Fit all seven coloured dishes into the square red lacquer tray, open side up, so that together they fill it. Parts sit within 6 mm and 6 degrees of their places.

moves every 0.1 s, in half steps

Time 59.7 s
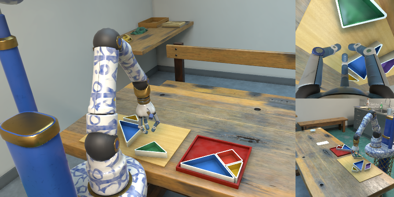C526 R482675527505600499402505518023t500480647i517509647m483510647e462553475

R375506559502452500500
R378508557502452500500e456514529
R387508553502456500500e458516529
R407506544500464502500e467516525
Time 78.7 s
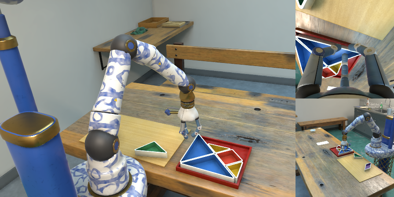C526 R528676510500600500569500573022t500481646i517509646m483510646e472560483

R371496550500524502500
R369496549500524502500
R372498548500524502500
R369500549500524502500
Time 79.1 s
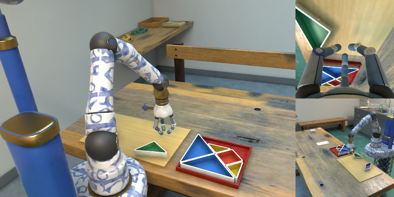C526 R504675519500600500579500562022t500481646i517509646m483510646e454557482

R369502549500524502500
R369502549500524502500
R369504549500524502500e425510503
R371506550500524502500e425516505
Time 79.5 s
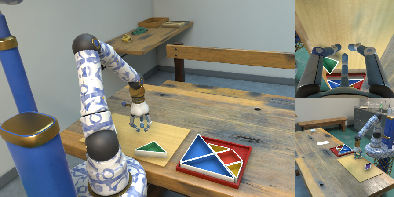C526 R474676531500600500589500545022t500481646i517509646m483510646e439558482

R374508548500524502500e429520504
R381506544501522502500e438520502
R399506536501518502500
R424506527501514502500
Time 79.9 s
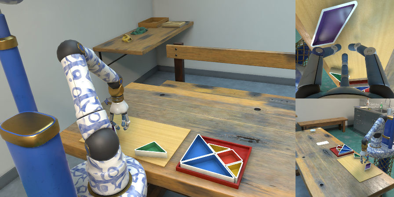C526 R450677540500600500595500530022t500481646i517509646m483510646e425562483

R455504516500510502500
R479502509
hold
hold
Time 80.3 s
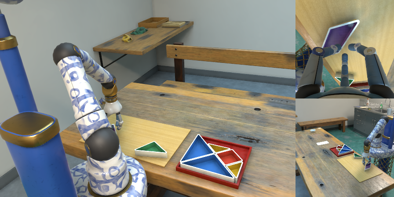C526 R443678542499600499597501526022t500481646i517509646m483510646e422564484

hold
R498508500502502500500
R496520499
R499528498
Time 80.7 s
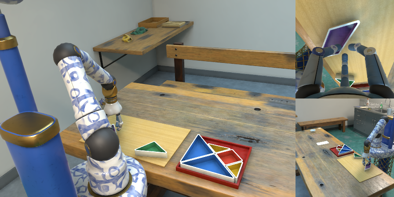C526 R443680542499600500597501525022t500481646i517509646m483510646e422564484

R500528498t500502500i498499500m502498500
R502524500t500504500i496498500m504497500
R500518500
R500510500t500504500i496498500m504498500
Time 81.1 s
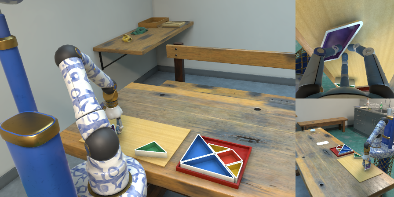C526 R443685542499600500597501525016t500484646i514508646m486508647e422566487

R500504500t500504500i496498500m504498500
Rt500504500i496498500m504498500
Rt500504500i496498500m504497500
Rt500502500i496498500m505497500
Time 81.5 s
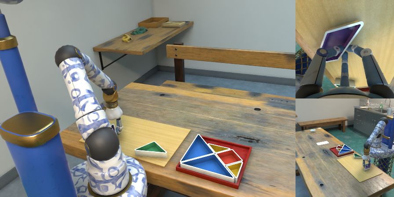C526 R443685542499600500597501525008t500488647i510506647m490506647e422567487

Rt500499500i501500500m505497500
Rm506496499
Rt500508496i491494495m509494494
Rt500521489i476486483m523486481
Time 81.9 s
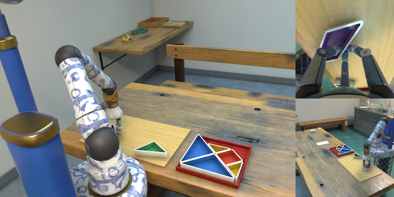C526 R443685542499600500597501525004t500488647i509505646m494504647e422567487

Rt500530479i466480468m532480466
Rt500531477i466480465m534479463
hold
Rt500530478i467480466
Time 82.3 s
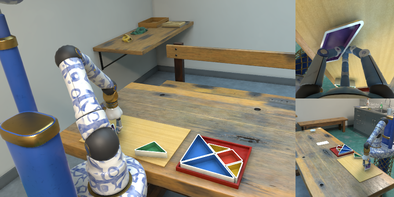C526 R443686542499600500597501525000t500491645i506504645m496504645e422567487

Rm533479464
R502496499
R509484498
R520466494500496500500
R550446487500490500500
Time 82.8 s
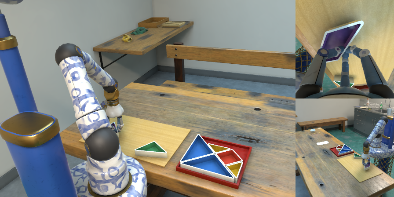C526 R446681542499600500596501527000t500491645i506504645m496504645e423565486

R585432481500484500500
R615442476500480500500
R630462471498478500500e563480494
R637480469498476500500e564492507
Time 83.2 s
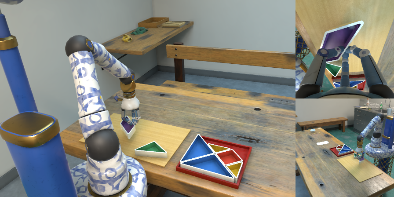C526 R470671536499600500591501541000t500491645i506504645m496504645e435558482

R639490469498476500500e567498514
R639496467500474500500e572504517
R639498469500474500500
R637498469500476500500
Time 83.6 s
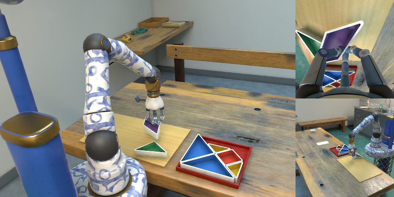C526 R498670529498600500582502557000t500491645i506504645m496504645e450558484

R639500469498476500500
R639502467499474498500
R639504467500474498500
R637504467500476498500
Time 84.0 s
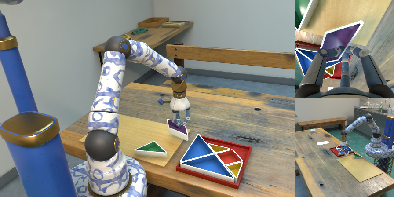C526 R527671522498600499571502571000t500491645i506504645m496504645e468563488

R635506468500476500500e586542512
R634508470500476500500
R628510473500476498500
R608508476500480498500
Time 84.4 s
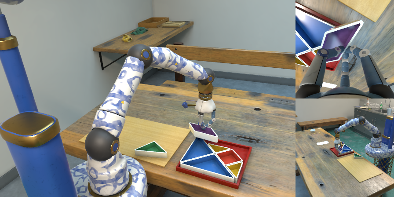C526 R554673516498600499557503582000t500491645i506504645m496504645e486573489

R583506480500484498500
R550504489
R526502494500496498500
hold
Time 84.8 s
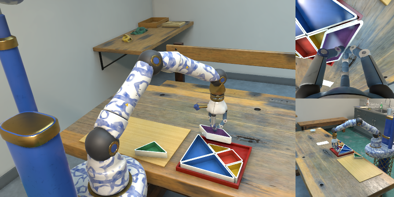C526 R564674514498600498553502585000t500491645i506504645m496504645e495578487

hold
hold
hold
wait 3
R502508500500502500500
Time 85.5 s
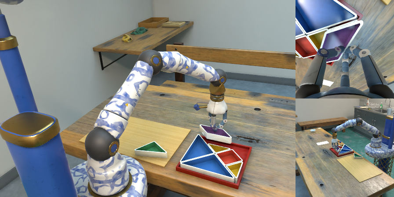C526 R564674514498600499552502585000t500491645i506504645m496504645e495578487

R504518501
R504526501500502500500
R500528500
R498524500
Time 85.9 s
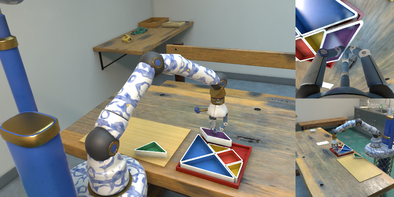C526 R564679514498600499554502584000t500491645i506504645m496504645e497581488

R497520497
R497516497
R497510497
R499510498
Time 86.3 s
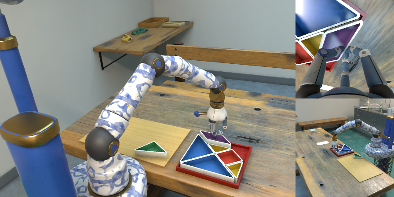C526 R564683513498600499554502584000t500491645i506504645m496504645e497582489

R498512500
R500516500
R500514500
R500510500
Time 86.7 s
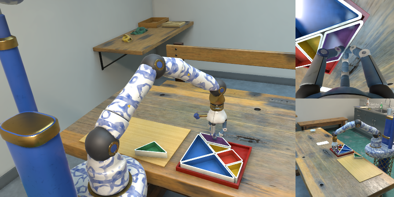C526 R564686513498600499554502584000t500491645i506504645m496504645e498583489

hold
R500502500
hold
hold
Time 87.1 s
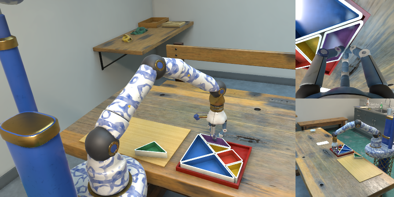C526 R564687514498600499554502584000t500491645i506504645m496504645e498584489

hold
R500500498t500516491i481488486m519488485
Rt500501500i499500500m501500500
R498502500t500499500i501500500m499500500
R498502500t500499500i501500500m499500500
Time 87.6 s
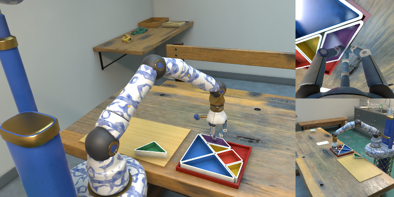C526 R564687513499600499554502584003t500489646i508506646m494506646e498584489

Rt500498499i501500499m499500499
Rt500498499i502500499m498500499
Rt500493500i505502500m491503500
R500494500i507503501m489504500
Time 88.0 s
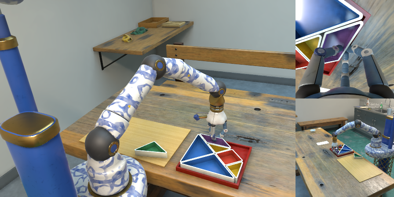C526 R563687513498600499554502584012t500484646i511507645m490508646e498584490

R500480500t500497501i507503502m489503501
R492464498500502498500i504501502m496501501
R474454496500506498500i501500501m500500501e466462496
R448452494500510500500e449450496
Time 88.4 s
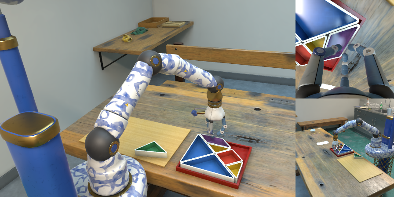C526 R561681513499600499555501583021t500482646i516509647m483510647e495579489

R416466490500518502500e433442495
R392480487500524502500t500498500i501501500m499500500e422438492
R376488485498526501500
R373492482498526501500
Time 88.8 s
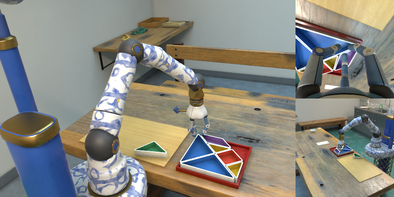C526 R541676511499600499567501574021t500481646i516509647m483510647e479566487

R368496483498528501500i501500500
R370500484498528501500
R372506484498526501500
R382510485499524504500
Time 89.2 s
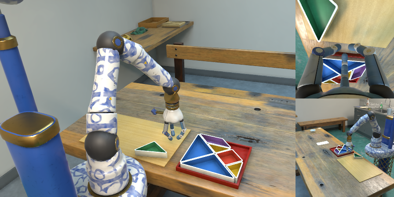C526 R514676508499600499580501560023t500481646i517509647m483510647e463557481

R400510487499520504500
R424508490498516501500
R454504493498510501500
R478502497500504502500
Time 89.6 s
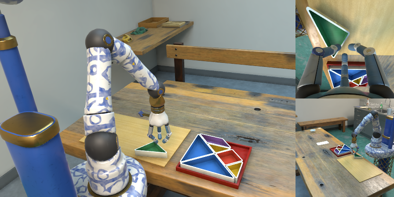C526 R498677505498600499587502550023t500481646i517509647m483510647e455553477

hold
hold
R496510499
R490522498500502502500
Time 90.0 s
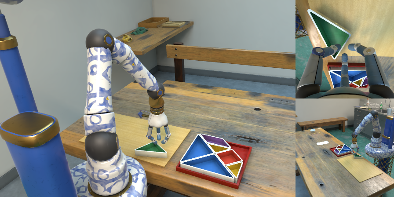C526 R497679505498600499587503550023t500481646i517509647m483510647e455553477

R492528498
R498528500500500500500t500503500i497498500m503498500e503516523
R500524500t500505500i495497500m505497500
R500518500i495497500m505497500
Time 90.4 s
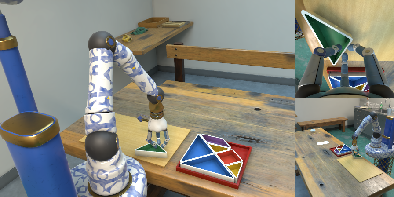C526 R496684505497600498587503549016t500484647i514508647m486508647e456556481

R500510498t500505500i499500499m506497499
R500506498t500505500m506497499
Rt500505500
Rt500505500i501500500m504497500
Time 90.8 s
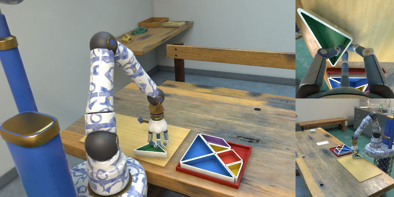C526 R496686505497600499587503549009t500489647i513508646m491506647e456557482

Rt500499500m504496500
Rm505496499
Rt500507497i494496497m508494495
Rt500521489i479488486m522486482
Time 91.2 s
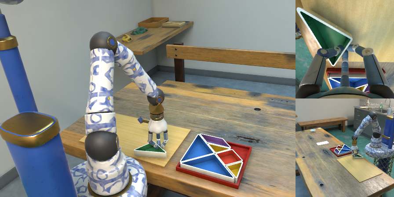C526 R496686505497600499587503549004t500489647i511506645m495505647e456557482

Rt500531479i468482472m532480467
Rt500532476i469481471m533478464
Rm532477465
Rt500530477m532478465
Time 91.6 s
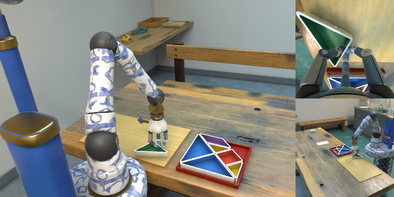C526 R496686505497600499587503549000t500492646i507506643m497506645e456557482

hold
hold
R509482498500502500500
R522462495500508500500
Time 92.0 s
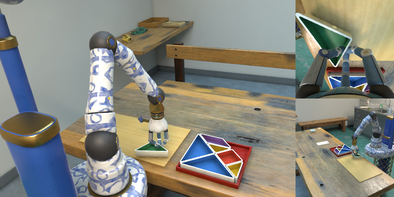C526 R497684505497600499588503548000t500492646i507506643m497506645e456556481

R554442490500518500500
R588432484500528500500
R617444476498538501500
R634462472498544501500
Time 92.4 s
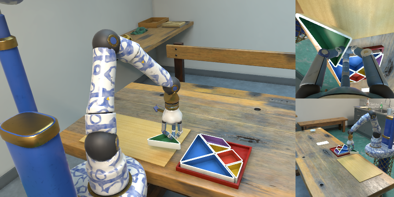C526 R512673501497600499595503532000t500492646i507506643m497506645e460554478

R642482472498546500500
R642492472500546498500e577548541
R643500470500546498500
R642502472500546498500
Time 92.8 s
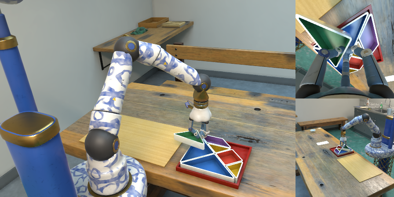C526 R545670495496600500600504495000t500492646i507505643m497506645e476564485

R643506470500546498500
R642508472500546498500
R640510471500546498500
R632512474502544499500
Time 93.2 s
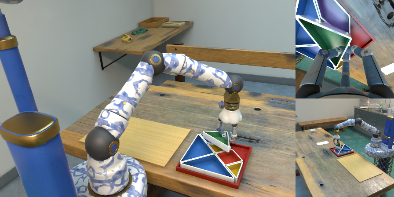C526 R575672488496600500593504462000t500492646i507505643m498506645e498579486

R612512479502538499500e586580477
R586512483500528498500
R555508492501518496500
R528504496503510497500
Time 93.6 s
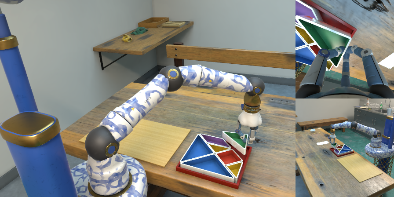C526 R591674485497600501584503446000t500492646i507505643m498506645e513593481

hold
R502498500
hold
hold
hold
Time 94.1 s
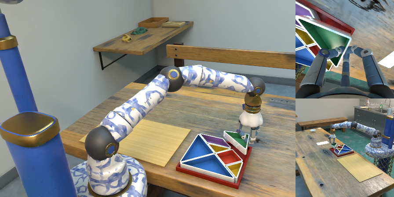C526 R591674485498600502584503445000t500492646i507505643m498506645e513593480

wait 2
R502502500500504500500
R504504501500510502500
R504510501500512502500
R502516500500512500500
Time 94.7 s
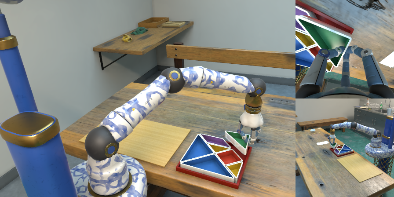C526 R592675485497600501581503441000t500492646i507505643m498506645e514595480

R500522502
R500524502
R498524500
R497520497
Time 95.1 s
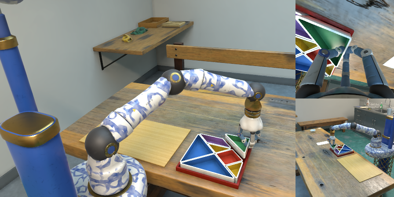C526 R592680485497600501579503438000t500492646i507505643m498506645e515597481

R496516499
R496512499
R498510500
R498512500
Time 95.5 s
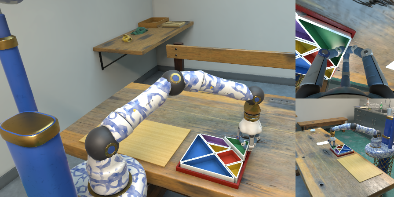C526 R591684485498600501579503438000t500492646i507505643m498506645e515598482

R500514500
R500514500
R500510500
R500506500
